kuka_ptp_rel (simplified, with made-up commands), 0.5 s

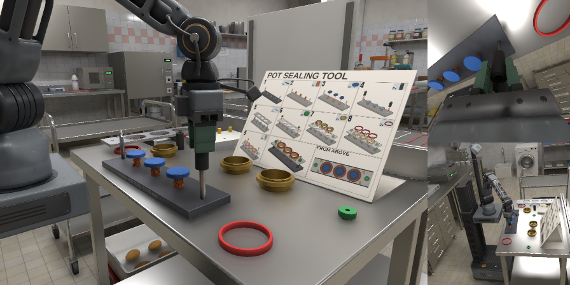R joints 48 18 108 0 55 -29, 343 -314 134, -1 1 -100, -33 -94 -1, 26. Torso joints 519. Base. Camera 24 -754 273, 60 76 -24, 78 -62 -1

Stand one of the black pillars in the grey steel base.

PTP_REL {A1 0.00, A2 4.71, A3 2.35, A4 0.01, A5 -7.06, A6 -0.02}
GRIP(16.0)
